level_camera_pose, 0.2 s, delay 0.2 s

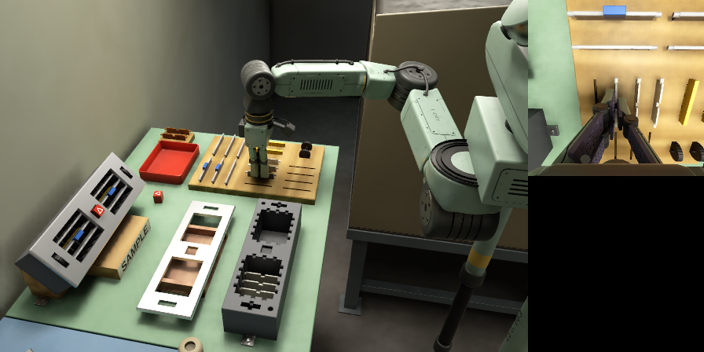R -21 681 924, 0 100 0, 21 0 98, 2. Base. Camera 706, -1 61 80, 100 2 0
R495670481500600500521500598002 B500500500

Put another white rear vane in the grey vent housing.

R495665480500600500521500598000
